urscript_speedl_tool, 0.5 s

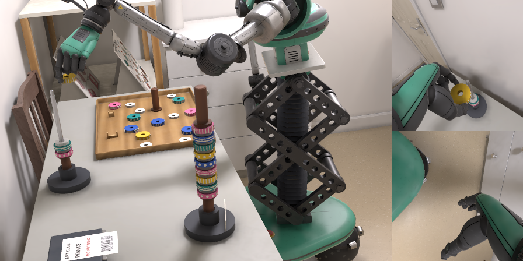R 286 942 2113, 69 70 -18, -59 68 43, 96, tips 15 -12 123, 21 106 124, 4 106 125, -13 107 122, -28 104 102. L -368 387 1262, -34 93 13, 36 0 93, 28, tips 15 -17 124, 15 -75 125, 6 -45 65, -10 -42 57, -22 -42 52. Base. Camera 1460, -3 41 91, 100 7 0

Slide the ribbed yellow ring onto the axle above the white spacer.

speedl(in_tool([0.000, 0.000, 0.000, 0.00, 0.00, 0.00]), a=5) # right
rq_move(0) # right
set_thumb([0.000, 0.000, 0.000]) # right
set_index([0.000, 0.000, 0.000]) # right
set_middle([0.000, 0.000, 0.000]) # right
set_ring([0.000, 0.000, 0.000]) # right
set_little([0.000, 0.000, 0.000]) # right
speedl(in_tool([-0.007, -0.052, -0.003, 0.00, 0.00, 0.00]), a=5) # left
rq_move(220) # left
set_thumb([0.000, 0.000, 0.000]) # left
set_index([0.000, 0.000, 0.000]) # left
set_middle([0.000, 0.000, 0.000]) # left
set_ring([0.000, 0.000, 0.000]) # left
set_little([0.000, 0.000, 0.000]) # left
set_base([0.000, 0.000, 0.000])
